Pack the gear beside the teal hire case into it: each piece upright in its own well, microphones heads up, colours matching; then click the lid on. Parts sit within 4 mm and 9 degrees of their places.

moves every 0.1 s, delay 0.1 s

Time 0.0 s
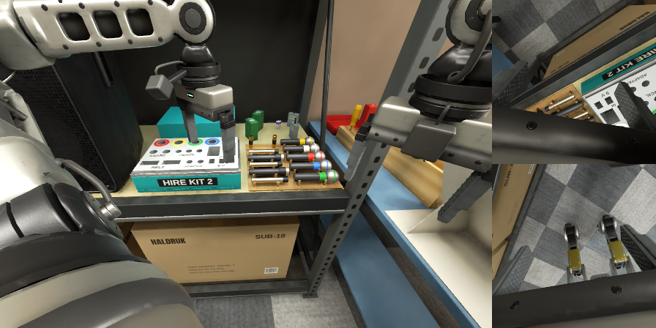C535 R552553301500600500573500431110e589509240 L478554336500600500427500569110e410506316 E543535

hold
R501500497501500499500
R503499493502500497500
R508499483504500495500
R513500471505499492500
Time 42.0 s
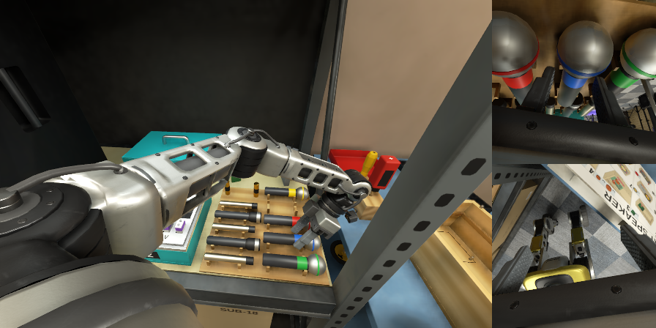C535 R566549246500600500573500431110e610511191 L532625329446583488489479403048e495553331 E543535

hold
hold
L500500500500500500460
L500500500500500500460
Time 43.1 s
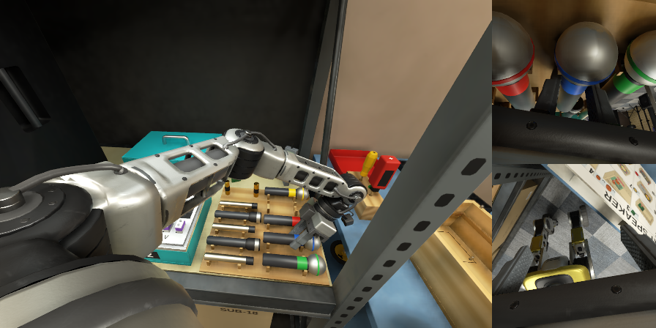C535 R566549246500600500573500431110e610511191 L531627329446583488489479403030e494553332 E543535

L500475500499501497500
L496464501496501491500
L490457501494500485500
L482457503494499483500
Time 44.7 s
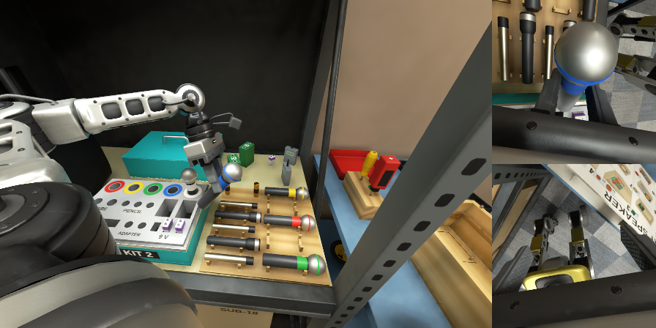C535 R566549246500600500573500431110e610511191 L479583340532589469477476406030e402535317 E543535

Re501501500 L455486518502494483500e477505461
L455489521503494483500e484507467
L456494524503494483500
L460502527504494483500
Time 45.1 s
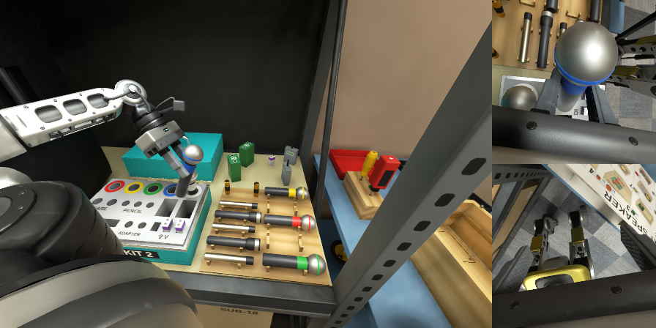C535 R566549246500600500573500431110e610511191 L459577348558578476481485403030e391538299 E543535

L465510529505494483500
L472518528505494485500
L479522525505495487500
L487518518504497490500
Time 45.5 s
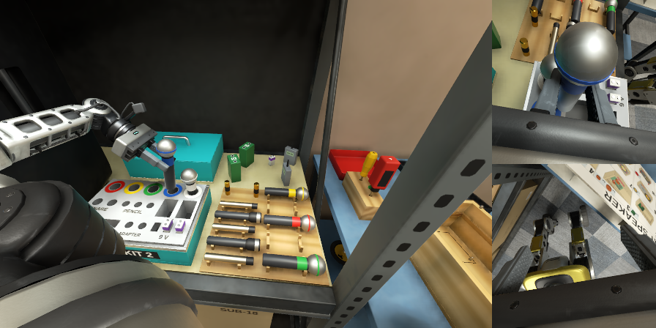C535 R566550246500600500573500431110e610512191 L442583362580559488488496401030e390542298 E543535

L493512511503498494500
hold
L500501501
hold
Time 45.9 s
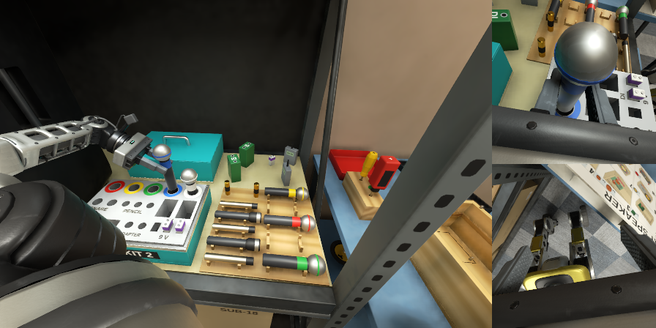C535 R566550246500600500573500431110e610512191 L439587366584553492490500400030e391543299 E543535

hold
L499500499
L499501499499500499500
L499502498
L500503499500500499500e500504499
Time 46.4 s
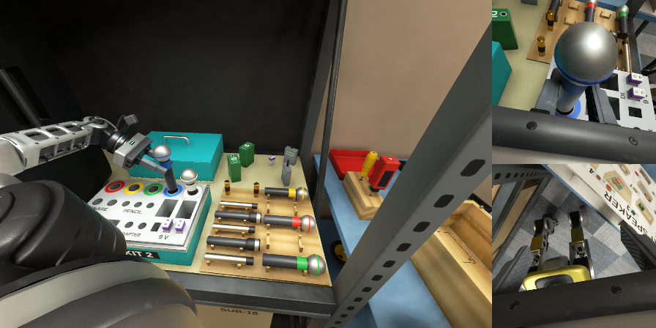C535 R566550246500600500573500431110e610512191 L439588366584553492490500400030e391543300 E543535

L500507499500500499500e501506502
L499513499
L500521500
L500528500
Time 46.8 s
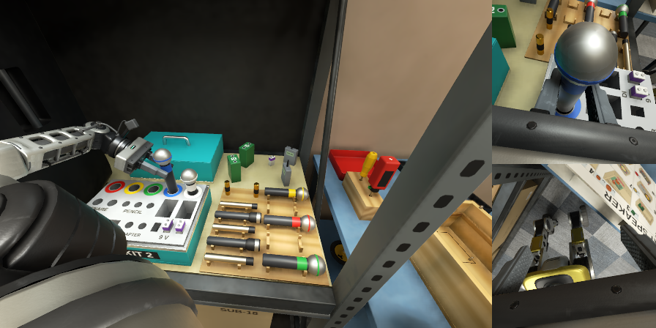C535 R566550246500600500573500431110e610512191 L439593365585552492490500400031e392545301 E543535

L500530500
L500528500
L500519500
L500510499
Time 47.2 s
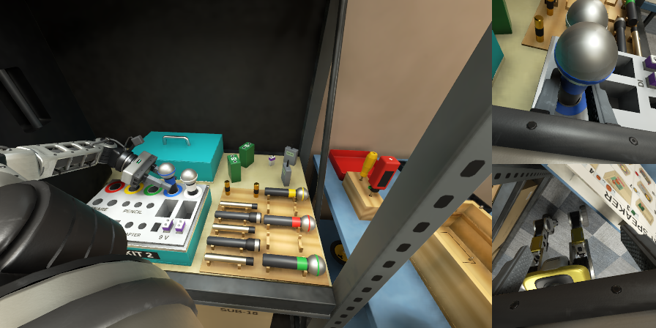C535 R566550246500600500573500431110e610512191 L439605365585552491490500400030e394546304 E543535

hold
L500500500
hold
hold
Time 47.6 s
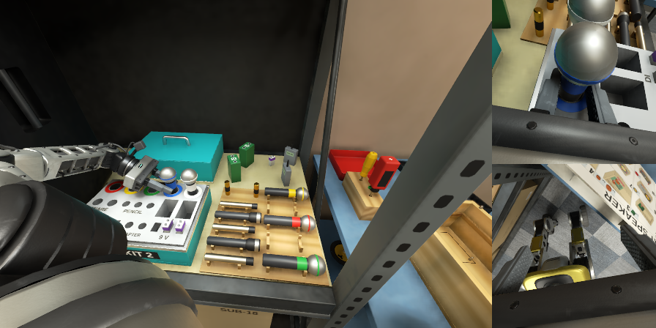C535 R566550246500600500573500431110e610512191 L439608365585552492490500400030e395546305 E543535

L500500499500500500510
L500500499500500500508
hold
hold
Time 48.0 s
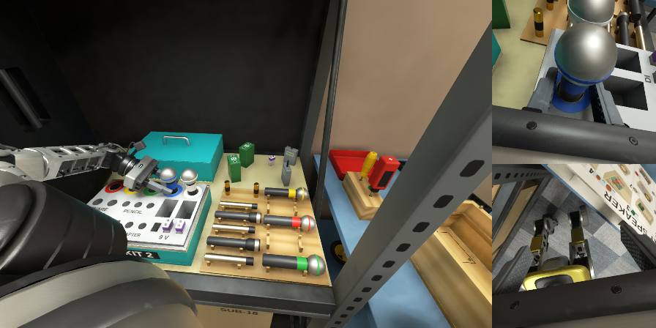C535 R566550246500600500573500431110e610512191 L439607365585552492490500400038e395546305 E543535

L499500500
L496497501
L490494501
L481489501
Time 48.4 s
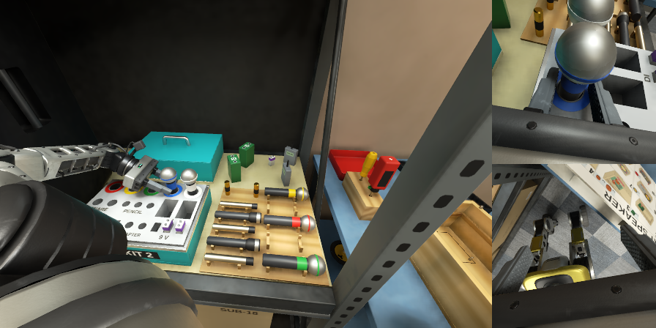C535 R566550246500600500573500431110e610512191 L438607365585552492490500400038e395546305 E543535

L474484502
L470478503498501502500
L473473502495502505510
L492468499492503508500e499492502
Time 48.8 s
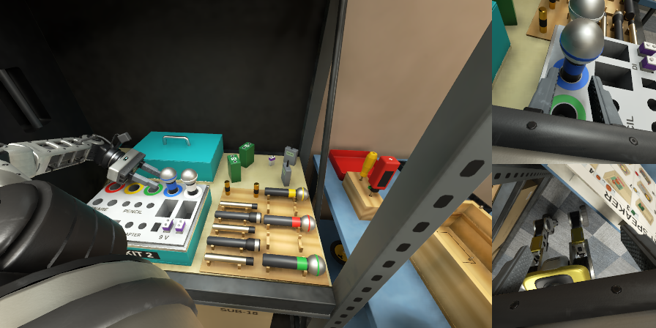C535 R566550246500600500573500431110e610512191 L428600366584553491490499401038e395545305 E543535

L512465496489505511500
L528467492488506512500
L538472490488506512500
L542478488488507513500
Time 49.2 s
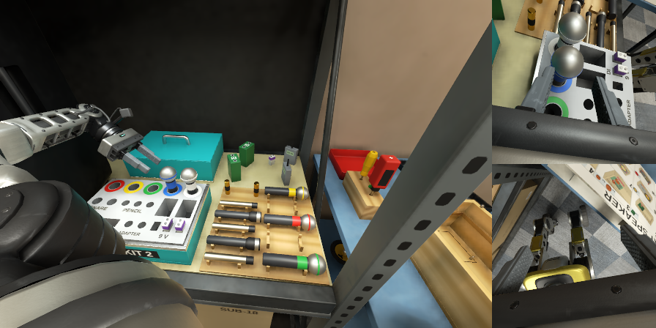C535 R566549246500600500573500431110e610511191 L431584365574563477485482403048e394539306 E543535

L544482487489508513500
L545487485490508512500
L546491484492508512500
L546495483493508512500
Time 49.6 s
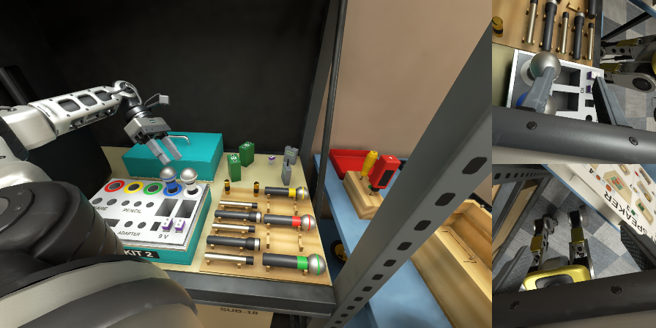C535 R566549246500600500573500431110e610511191 L452576358554572456479461410048e400536315 E543535

L546500482493508512500
L546504481495509513500
L544507480496509513500e527497525
L543511480498508513500e530496525
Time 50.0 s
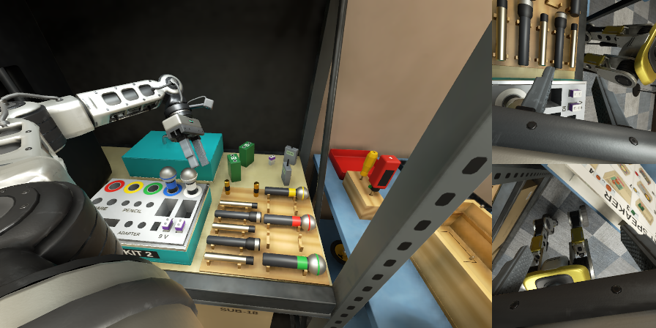C535 R566549246500600500573500431110e610511191 L470576350535576445477450416048e408536323 E543535

Re500498500 L542514480499509513500e534496525
L541517479500509514500e539498523
L540519480502508514500e542500522
L538522479503508514500e547500520
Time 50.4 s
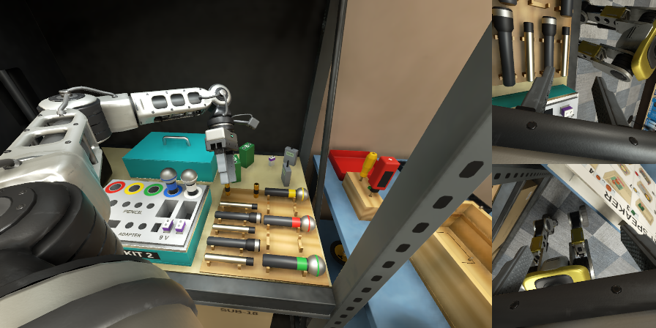C535 R566550246500600500573500431110e610512191 L489583341511579440477443421048e423536334 E543535

L537523480504508515500e552500518
L536524481505507515500
L535525481505507515500
L533525482506506515500
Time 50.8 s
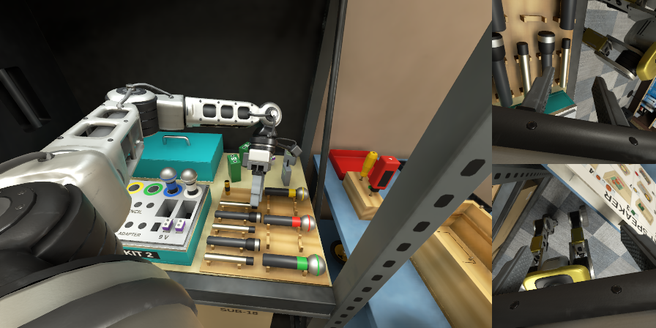C535 R566550246500600500573500431110e610511191 L508594331482582446482443420048e453537343 E543535

L533524482507505515500
L535524482508504513500
L537523483509503510500
L536521485509501506500
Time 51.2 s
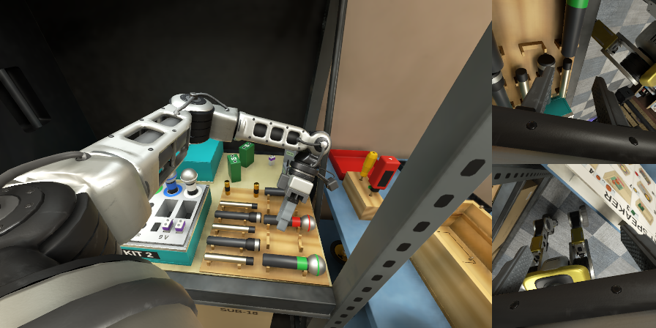C535 R566550246500600500573500431110e610511191 L523605323460581457487449415048e479541340 E543535

L533518487509500503500
L525513491507500501500
L516507495504500500500
L507503498
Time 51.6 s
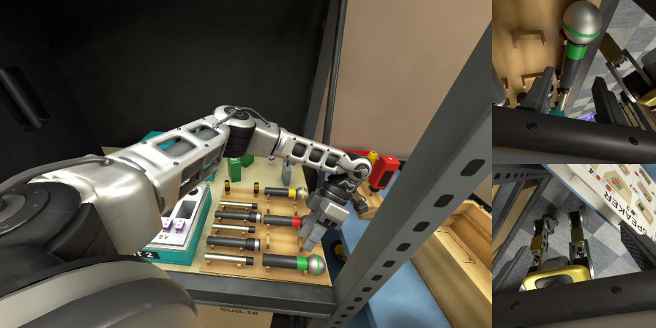C535 R566550246500600500573500431110e610511191 L535612318455583466489458410048e491543335 E543535

hold
L500500500
hold
L500501500
L496507498500499500500e499500501
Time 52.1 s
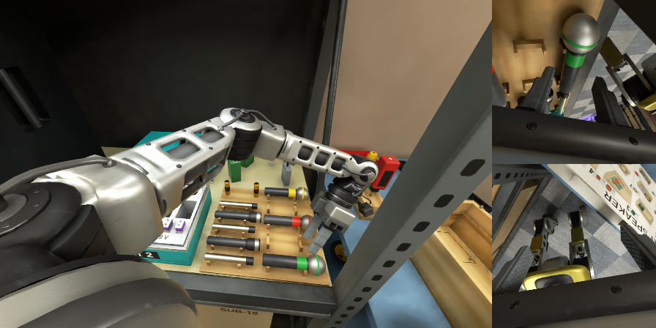C535 R566550246500600500573500431110e610511191 L537613318456584467489459409048e493544334 E543535

L492515495
L489520492
L487524491
L488522492
